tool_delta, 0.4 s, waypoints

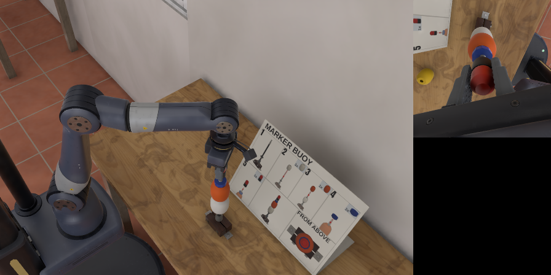R 42 988 710, 0 100 -1, -35 -1 -94, 28. Base. Camera 1302, 0 77 64, 100 0 0

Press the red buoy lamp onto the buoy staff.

R500500505500500500472 B500500500
